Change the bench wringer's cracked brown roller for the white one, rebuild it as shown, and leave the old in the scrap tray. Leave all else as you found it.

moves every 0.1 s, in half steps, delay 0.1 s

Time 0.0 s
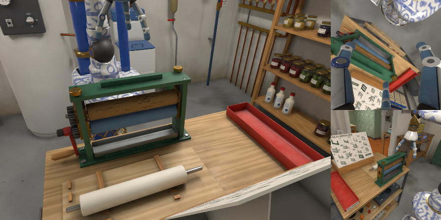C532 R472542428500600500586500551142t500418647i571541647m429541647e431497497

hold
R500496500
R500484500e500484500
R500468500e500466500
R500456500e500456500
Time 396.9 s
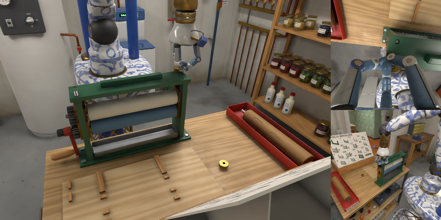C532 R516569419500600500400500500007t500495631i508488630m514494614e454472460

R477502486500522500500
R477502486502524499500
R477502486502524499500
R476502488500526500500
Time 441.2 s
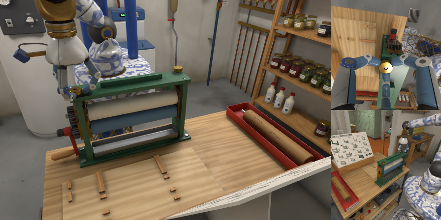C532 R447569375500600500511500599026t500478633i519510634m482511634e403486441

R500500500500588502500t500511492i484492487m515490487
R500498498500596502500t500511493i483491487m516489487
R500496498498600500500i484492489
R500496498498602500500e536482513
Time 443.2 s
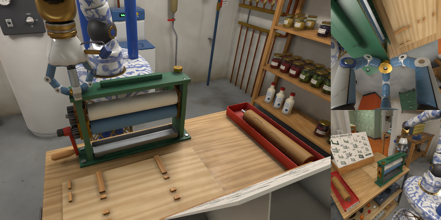C532 R447569375500600500431500427023t500480631i516509631m483510632e431474448

R501494502498602501500i485493490m515489488
R501496502498602501500
R502496500498602500500
R502494500500602500500
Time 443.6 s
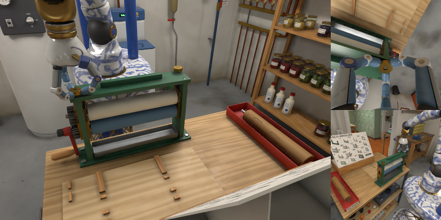C532 R446569375500600500401500487023t500480631i517509632m483510632e434474449

R502494500500602500500
R502496500498598500500
R502496500498582501500
R502496500500562502500
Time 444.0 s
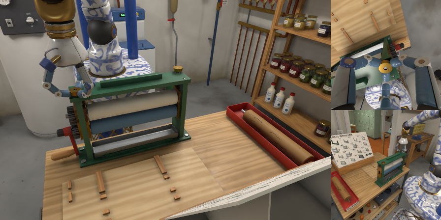C532 R446569375500600500422500562023t500480631i517509632m483510632e436474449

R502494499500536500500
hold
hold
Rt500508495i488494492m511491491
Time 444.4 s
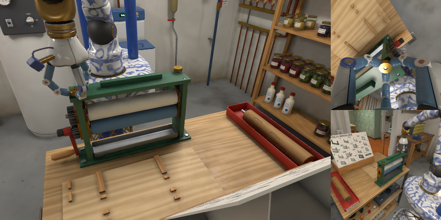C532 R446569375500600500433500574023t500480631i517509632m483510632e437474449

R502496499500492500500t500503499i495498498m504497498
R502496499500474500500t500499500i501500500m500500501
R502496500500452500500i501500500m499500500e490500500
R502498500500424500500t500498499i501500499m499500499
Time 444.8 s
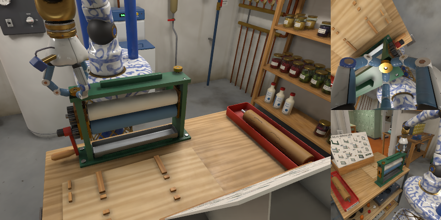C532 R447569375500600500421500561027t500479632i519511633m481511634e436473449

R500500500502404500500t500497500i501500499m499501499
R500500500502396500500t500496500i503501499m497502499
R500500500500394500500t500498500
R498500500500394500500m498501500
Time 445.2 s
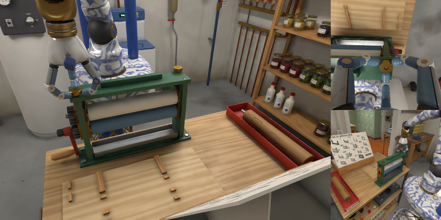C532 R447569375500600500400500499032t500475632i520512632m479512633e435474449

R500498500502394500500m499501500
R500500500502394500500t500499501i501501500e482504498
R500500500500394498500
R498500500500396498500
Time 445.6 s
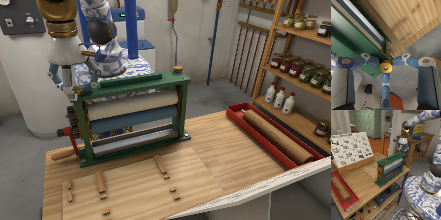C532 R447569375500600500439500421035t500474632i522513632m478513633e431474449

R500500500502396500500
R500500500502394500500
R500500500502394500500
R500500500500394500500e480504497
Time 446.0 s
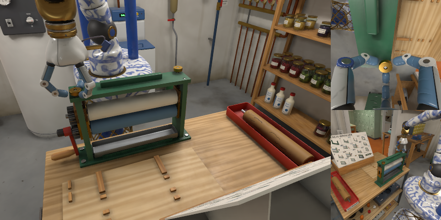C532 R447569375499600500514500401035t500474632i522513632m478513633e429475448

R500500500500394498500
R500500500502396499500
R500500500502394500500
R500500500500394500500e474506496
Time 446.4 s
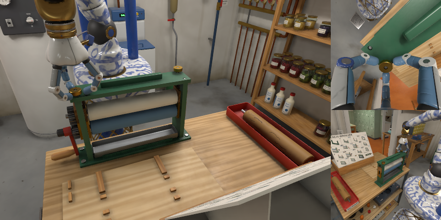C532 R447569375500600500581500441035t500474632i522513632m478513633e425476447

R500500502500394500500
R500500500502396500500
R500500500502396500500
R500500500500394500500e463514491
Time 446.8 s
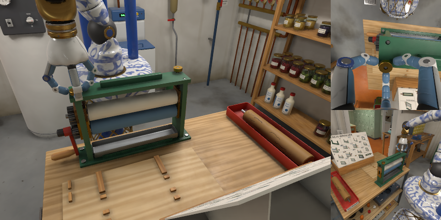C532 R447569375500600500599500517035t500474632i522513632m478513633e419478446

R500500500500394498500
R500500500502396499500
R500500500502396500500
R500500500500394500500
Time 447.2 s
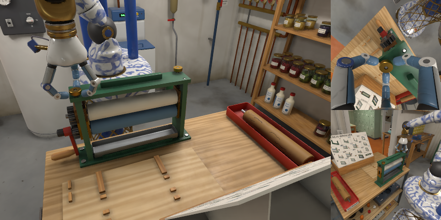C532 R447569375500600500556500583036t500474632i522513632m478513633e410482443

R500500500500398500500
R500502500502414500500e461528484
R500502500502436500500
R500500500500466498500
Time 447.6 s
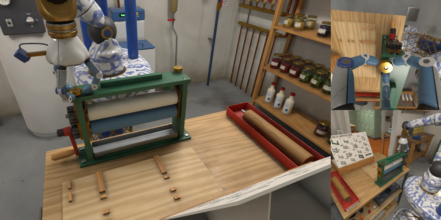C532 R447569375499600500500500600036t500474632i522513632m478513633e403486441

hold
hold
R500500500500500500500
hold
Rt500503500i498499500m502498500
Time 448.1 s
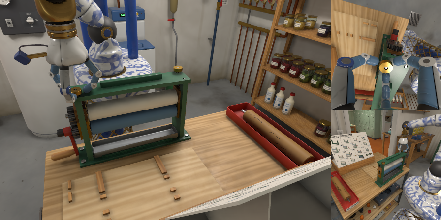C532 R447569375500600500490500600036t500474632i522513632m478513633e401488440

Rt500505500i496498500m504497500
R500500500500504500500t500505500
R500500500500512500500t500504500i496498500m504498500
R500500500500524502500t500498500i496497500m501500500
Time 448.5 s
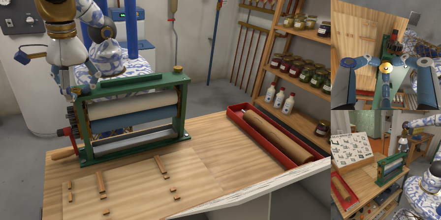C532 R447569375500600500494500600027t500479633i519511633m481511633e402487440

R500498500500548502500t500504497i493496495m508496495
R500500500500570500500t500510493i486492489m515491489
R502500499498588500500t500511493i485492488m516490488
R500498500498596500500t500511494i483492489m516489488
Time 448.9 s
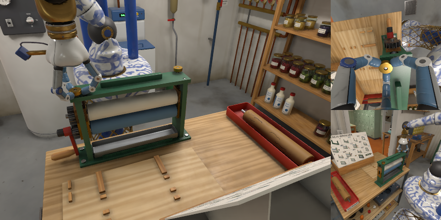C532 R447569375500600500534500594023t500480631i518509631m484511631e406484442

R500496500498600500500t500512493i481491487m517488486
R500496500500600500500m518487486
R500496500500600502500t500513492
R500496500500600502500e531488508
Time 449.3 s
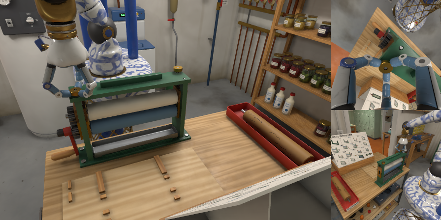C532 R447569375500600500589500546023t500480631i517508631m484511631e415479445

R500496500500600500500
R498496500498600500500
R500496500498600500500
R500496500500602500500
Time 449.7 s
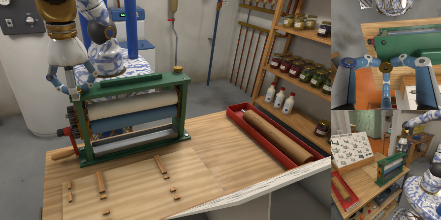C532 R447569375500600500596500472022t500480631i518508631m484511631e421477446

R500496500500600500500
R500496500500600502500i480492487m517487485
R500496500500600500500
R500496500498600500500e511496505
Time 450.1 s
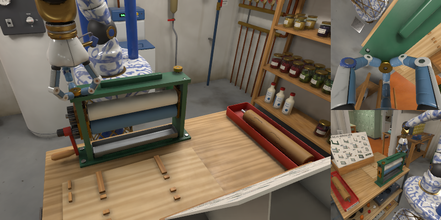C532 R447570375500600501550501413022t500480631i517508631m484510631e427475447

R500496500498600501500
R500496500500600502500
R500496500500602500500
R500496502498602500500
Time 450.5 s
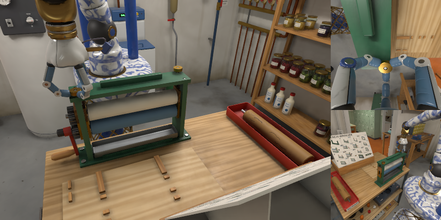C532 R447570375500600501466500406022t500480631i517508631m484510632e430474448

R500496502498600500500
R500496500500596500500
R500496500500582502500
R502496500500564502500
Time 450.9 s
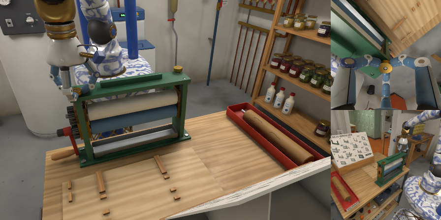C532 R447570375500600501417500444022t500480631i517508631m484510632e433474448

R502496500500536500500
hold
hold
R500496500498518501500
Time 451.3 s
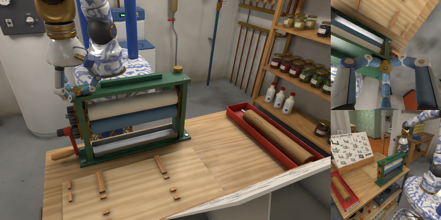C532 R447570375500600501407500464022t500480631i517508631m484510632e434474448

R500496500498536501500
R502496500500542500500
R502496500500540500500e496500499
R502496500500526500500
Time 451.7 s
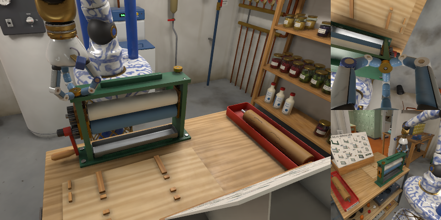C532 R447570375500600500401500489022t500480631i517508631m484511632e435474449

hold
Rt500513491i481493486m518486484
hold
R502496500500502500500
R500496500500518500500
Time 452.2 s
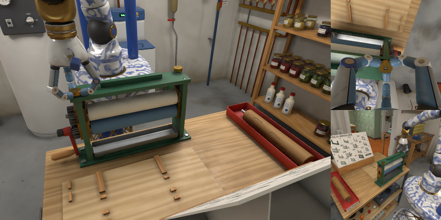C532 R447570375500600500400500496022t500480631i517508631m484511632e434474449

R500496500500534500500
R502496500500542500500
R502496500500540500500
R502496500500526500500
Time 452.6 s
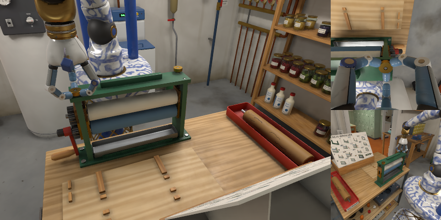C532 R447570375500600500402500521022t500480631i517508631m484511632e435474449

Ri480494486m517485484
hold
hold
R500496500500518500500
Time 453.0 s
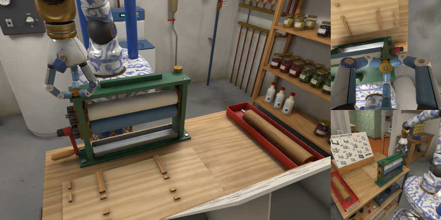C532 R447570375500600500404500529022t500480631i518508631m485511632e435474449

R500496500500536500500
R500496500500544502500
R500496500500542502500i479495486m516484484
R500496500500526500500
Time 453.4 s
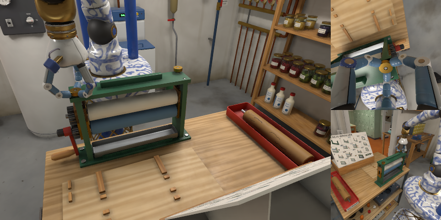C532 R447570375500600500412500548022t500480631i518507631m485512632e436474449

hold
hold
R500496500500502500500t500513492i478497486m515482484
hold
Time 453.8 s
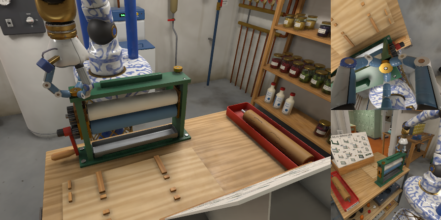C532 R447570375500600500418500557022t500480631i518507631m485512632e436473449

Rt500507496i489497494m509491493
Rt500500499i500499500m501500500
Rt500499500i501500500m500501500
Rt500499500i500501500m499500500
